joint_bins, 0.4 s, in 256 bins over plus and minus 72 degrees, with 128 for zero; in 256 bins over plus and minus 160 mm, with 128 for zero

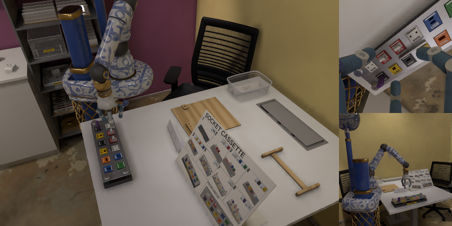R joints 46 31 -47 115 34 49 19, 117 -402 184, 5 2 -100, -66 -75 -5, 67, tips 0 -41 147, 37 21 147, -35 20 147. Torso joints 526. Base. Camera 489 -1253 962, -10 76 -64, 99 11 -2

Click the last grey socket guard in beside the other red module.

121 114 132 122 106 136 102 120 128 128 128 128 128 128 128 128 128 128 128 128 128
